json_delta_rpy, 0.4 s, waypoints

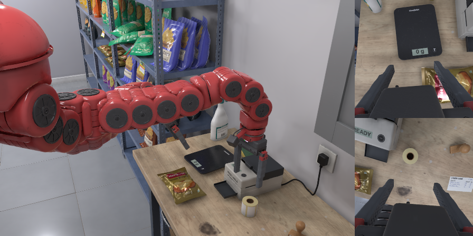R 678 -219 177, 0 0 -100, 0 -100 0, 80. L 684 136 124, 46 -9 -88, -14 -99 2, 80. Camera 57 -764 777, 50 74 -45, 82 -57 -1

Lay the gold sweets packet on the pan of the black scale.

{"right": {"position": {"x": -0.4, "y": -1.2, "z": 0.2}, "rotation": {"roll": 0.0, "pitch": -0.1, "yaw": -0.1}}, "left": {"position": {"x": -71.6, "y": -94.3, "z": -52.3}, "rotation": {"roll": -0.2, "pitch": -13.0, "yaw": -3.2}}}
